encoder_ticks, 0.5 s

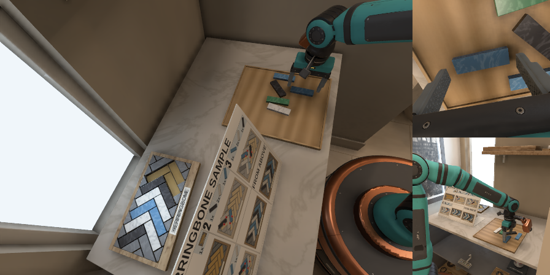R joints 42 -1 121 0 60 59, 461 -358 45, 0 0 -100, 98 -19 0, 90. Base. Camera 623 198 649, 22 -43 -88, -97 -21 -14
2524,2039,3423,2048,2728,2722,90,0,0,2048

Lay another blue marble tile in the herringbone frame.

2523,2046,3434,2048,2709,2722,90,0,0,2048
